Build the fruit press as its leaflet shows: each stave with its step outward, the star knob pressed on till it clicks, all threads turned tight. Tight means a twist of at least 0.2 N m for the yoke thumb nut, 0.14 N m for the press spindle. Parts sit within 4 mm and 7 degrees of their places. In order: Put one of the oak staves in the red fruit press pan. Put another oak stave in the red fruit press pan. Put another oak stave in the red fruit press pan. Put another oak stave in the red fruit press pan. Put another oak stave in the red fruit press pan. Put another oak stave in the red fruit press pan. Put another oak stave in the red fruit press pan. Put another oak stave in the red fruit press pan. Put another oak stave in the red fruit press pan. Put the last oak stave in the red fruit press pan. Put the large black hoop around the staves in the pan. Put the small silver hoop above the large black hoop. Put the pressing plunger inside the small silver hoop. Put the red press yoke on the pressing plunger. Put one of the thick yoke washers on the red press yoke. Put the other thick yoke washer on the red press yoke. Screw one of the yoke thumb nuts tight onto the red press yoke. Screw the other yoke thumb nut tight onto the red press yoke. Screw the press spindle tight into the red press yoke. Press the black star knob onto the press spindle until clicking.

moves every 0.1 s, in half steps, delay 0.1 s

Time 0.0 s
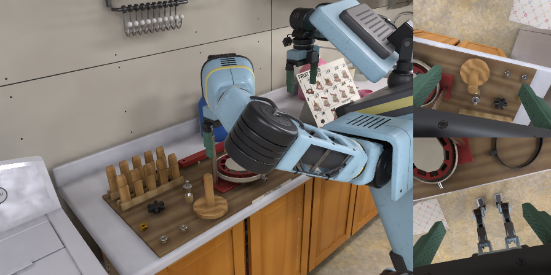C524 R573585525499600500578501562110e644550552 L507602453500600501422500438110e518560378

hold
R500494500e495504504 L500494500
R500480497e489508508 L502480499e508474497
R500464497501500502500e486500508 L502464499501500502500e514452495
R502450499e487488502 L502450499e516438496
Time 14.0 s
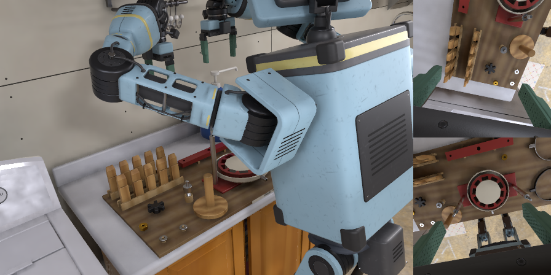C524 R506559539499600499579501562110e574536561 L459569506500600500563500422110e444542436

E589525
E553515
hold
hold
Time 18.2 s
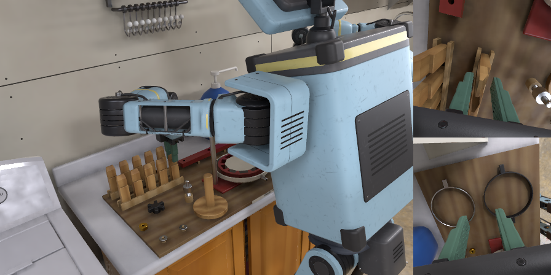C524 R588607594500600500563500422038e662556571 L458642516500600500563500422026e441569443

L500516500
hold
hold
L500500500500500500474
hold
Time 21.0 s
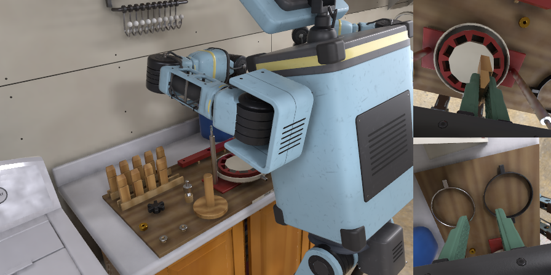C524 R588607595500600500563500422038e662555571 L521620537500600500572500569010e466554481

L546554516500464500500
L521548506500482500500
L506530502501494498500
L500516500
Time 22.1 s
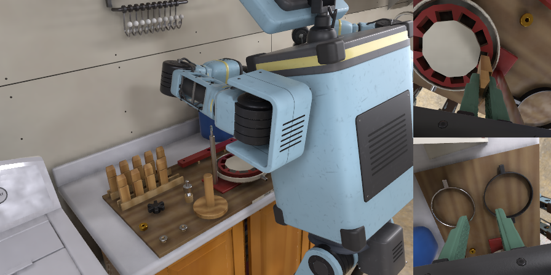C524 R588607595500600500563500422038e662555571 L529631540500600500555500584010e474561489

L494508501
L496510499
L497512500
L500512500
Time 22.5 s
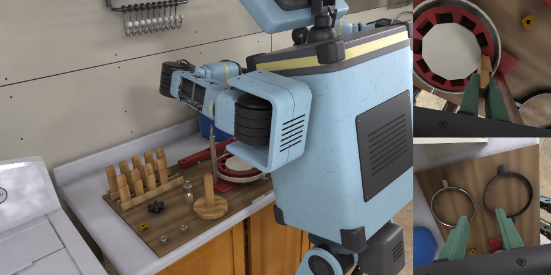C524 R588607595500600500563500422038e662555571 L528633540500600500555500584010e474562489

L500512500
L500510500
L500510500
L500510500
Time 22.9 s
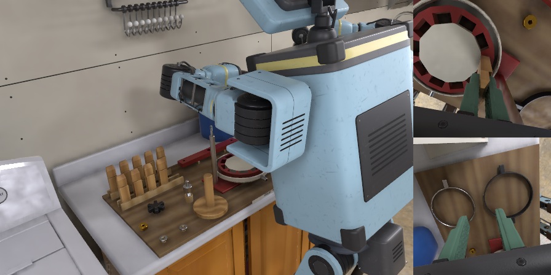C524 R588607595500600500563500422038e662555571 L528636540500600500555500584010e474563489

L500512500
L500512500
L500510500
L500510500
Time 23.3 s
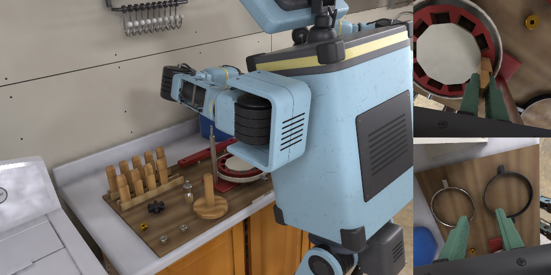C524 R588607595500600500563500422038e662555571 L528638540500600500555500584010e474564489

L500508500
hold
hold
L498500499500498500520
hold
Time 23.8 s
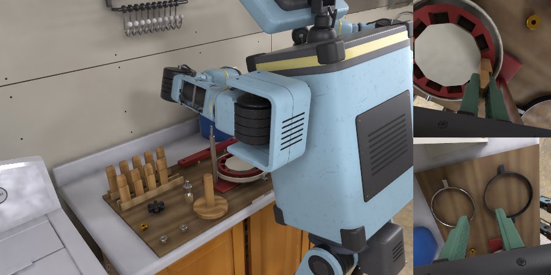C524 R588607595500600500563500422038e662555571 L528639540500600500555500584010e474565489

hold
hold
hold
hold
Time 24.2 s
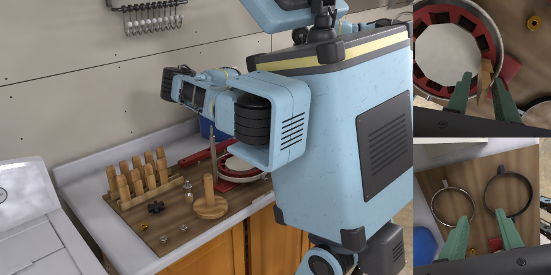C524 R588607595500600500563500422038e662555571 L528639540500600500554500584030e474565489

L500480500e502480501
L497458500500504500504
L479432494502514501500
L454416487502526501500
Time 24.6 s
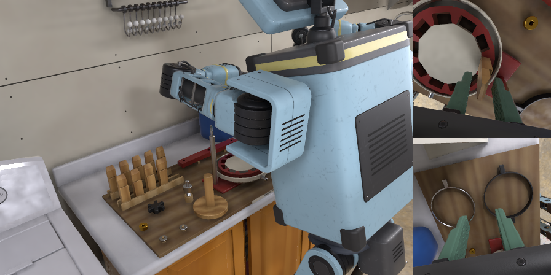C524 R588607595500600500563500422038e662555571 L527633540500600500556500583034e472559487

L424426481499542502500
L403452474499556502500
L392472469499564502500
L390480464500570500500
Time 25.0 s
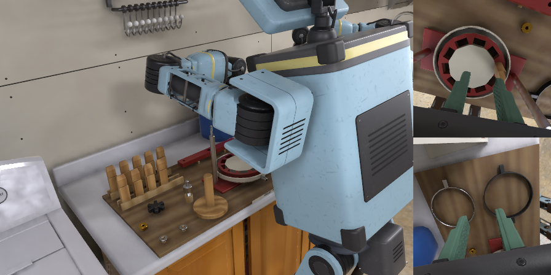C524 R588607595500600500563500422038e662555571 L510619535500600501581500559034e460554475

L391488460499576502500
L391492457499578502500
L392494456499578502500
L393498454499578502500
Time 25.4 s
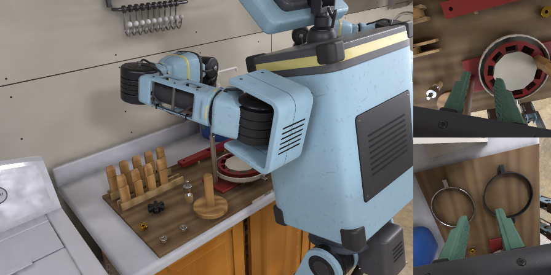C524 R588607595500600500563500422038e662555571 L487616526500600500600500507034e448556457

L393500451499578502500
L393504451499576502500e471508421
L395512453499570502500e477508426
L399522454499564502500
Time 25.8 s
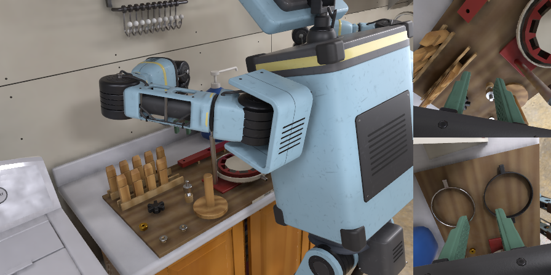C524 R588607595500600500563500422038e662556571 L464617515500600500588500452034e441558440

L416542462499556502500
L438558472499544502500
L467552484502526501500
L488534496502510501500
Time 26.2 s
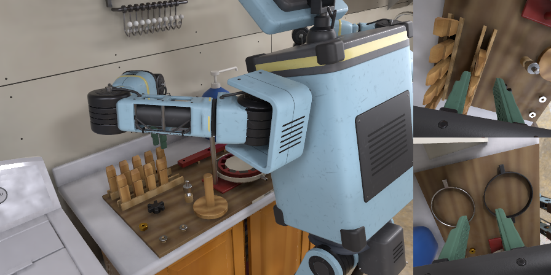C524 R588607594500600500563500422038e662556571 L449625508500600500566500425034e439563433

L500516500
hold
hold
hold
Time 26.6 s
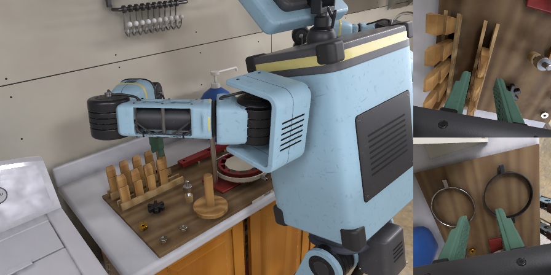C524 R588607595500600500563500422038e662556571 L448630507500600500563500422034e439565432

L503520502500500500492
L505540507
L503552505498500499500
L502550501
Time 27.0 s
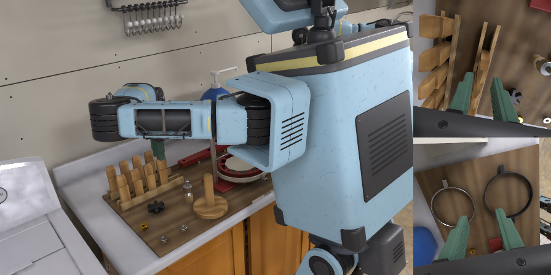C524 R588607595500600500563500422038e662556571 L448637508500600500563500422026e439568434

L501546498
L500538500
L500522500
hold
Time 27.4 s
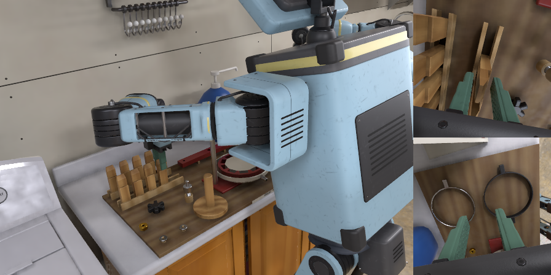C524 R588607594500600500563500422038e662556571 L448644508500600500563500422026e440571434

hold
L500500500500500500474
hold
hold
hold
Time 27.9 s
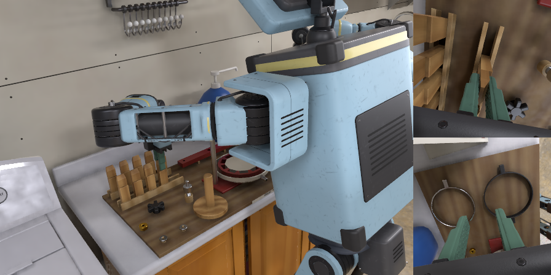C524 R588607595500600500563500422038e662556571 L448645508500600500563500422011e440572434

hold
hold
L500484500e500486500
L502462501500498500500
L509434505500484500500
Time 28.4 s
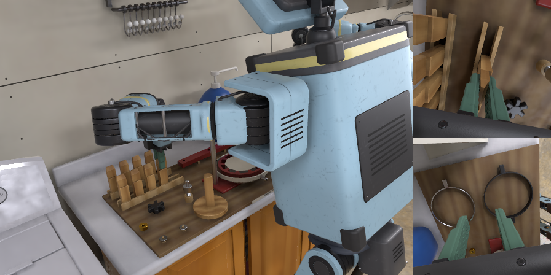C524 R588606595500600500563500422038e662555571 L448641508500600500563500423010e440569434

L523418510500466500500
L549414526500442500500
L576424537501422498500e512460546
L588444544500414500500e517464559
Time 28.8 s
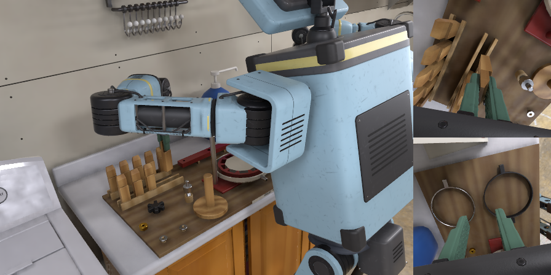C524 R588607594500600500563500422038e662555571 L456626512500600500585500447010e440564436

L588458544500412500500e520472562
L587474541500412497500e523480564
L587478541501410498500e528478565
L590486541501408498500e532484569
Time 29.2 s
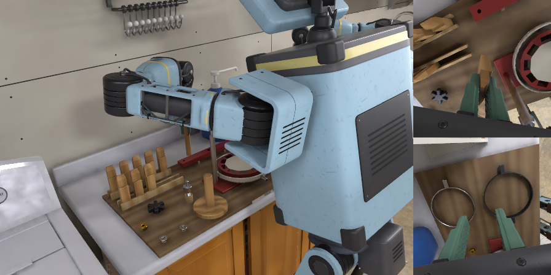C524 R588607595500600500563500422038e662555571 L477617522500600500598500518010e446556453

L589488542501408498500e536484567
L591492543501408498500e542482569
L595498544500406497500e550484572
L599504545500404497500
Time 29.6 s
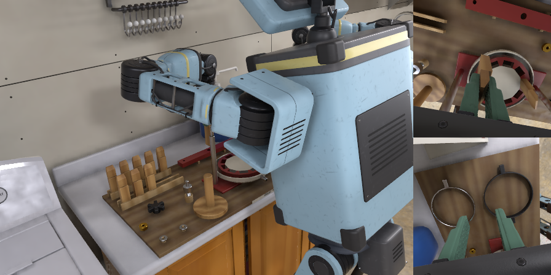C524 R588607595500600500563500422038e662555571 L497615532500600500565500576010e455553468

L602514548500406500500
L598534544500412500500
L575556534501428498500
L545566520501448498500
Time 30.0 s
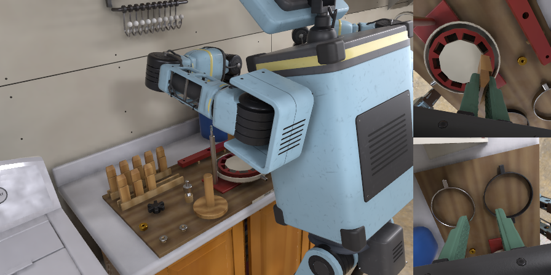C524 R588607595500600500563500422038e662555571 L515620541500600499512501599010e466553481

L518554506501472498500
L503532502
L498514499
L500506500
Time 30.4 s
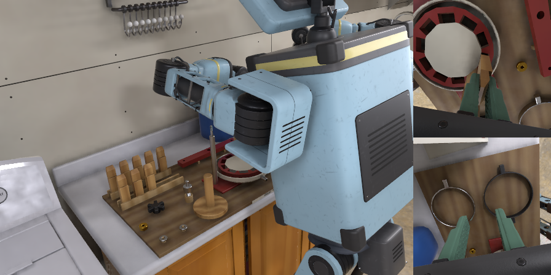C524 R588607595500600500563500422038e662555571 L519630542500600500494500600010e470559486

hold
L500500500
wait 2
L500500500
L500506500
L500510500
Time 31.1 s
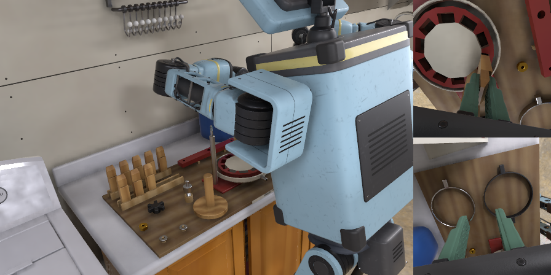C524 R588607595500600500563500422038e662555571 L519630542500600500495500600010e470559486

L500512500
L500510500
L500512500
L500512500
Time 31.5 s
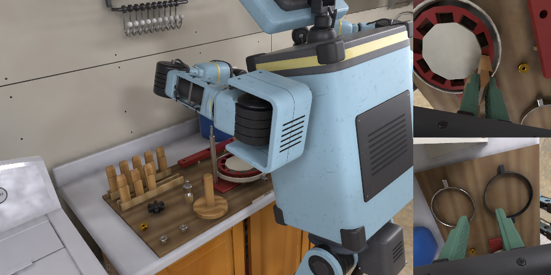C524 R588607595500600500563500422038e662555571 L519633542500600500495500600010e470560486

L500512500
L500510500
L500510500
L500512500
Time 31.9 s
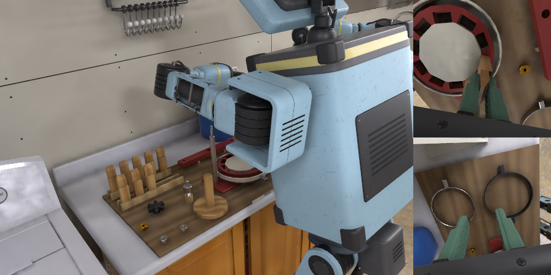C524 R588607595500600500563500422038e662555571 L519635542500600500495500600010e470562486

L500512500
L498510499
L498510499
L500508500
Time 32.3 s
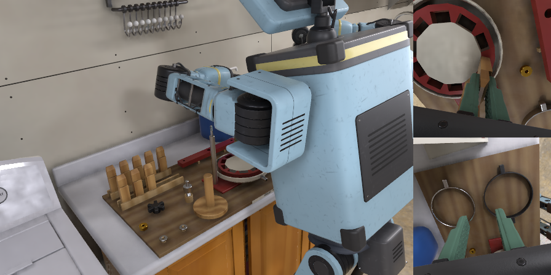C524 R588607595500600500563500422038e662555571 L519638542500600500495500600010e470563486

hold
hold
L500500497500500500520
hold
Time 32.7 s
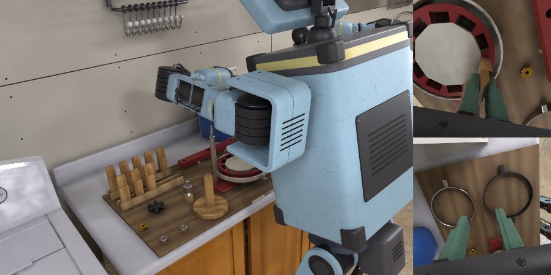C524 R588607595500600500563500422038e662555571 L519639542500600500495500600010e471564487

L500500500
hold
hold
hold
L498482499500498500504
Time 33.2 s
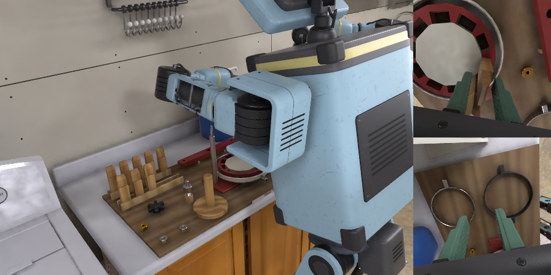C524 R588607595500600500563500422038e662555571 L519639542500600500495500600030e470564486

L494458498500496500500
L475430490500490500500
L452418477500486500500
L424432463500482500500
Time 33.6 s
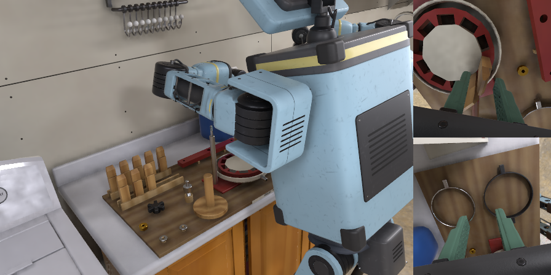C524 R588607595500600500563500422038e662555571 L515628541500600500489500599034e466556481

L405458453500480500500e440468427
L394478450498478499500e438480420
L393488449498478499500
L394496447499478502500
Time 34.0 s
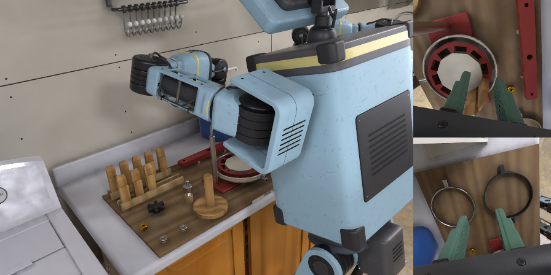C524 R588607595500600500563500422038e662556571 L495619530501600500474500597034e453552464

L393492446499476502500
L394494444499476502500
L394496444500476500500
L394498444500476500500
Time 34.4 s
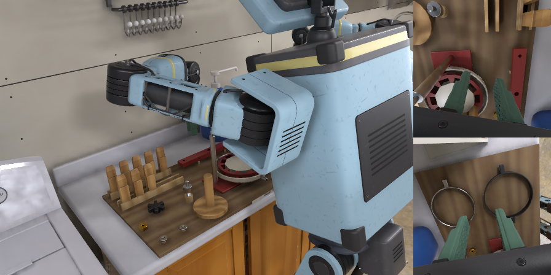C524 R588607595500600500563500422038e662555571 L472618518500600500458500591034e444553445

L394500444499478502500e481502421
L395504443499480502500e486504428
L398514445500480500500e488512434
L415540453498484499500
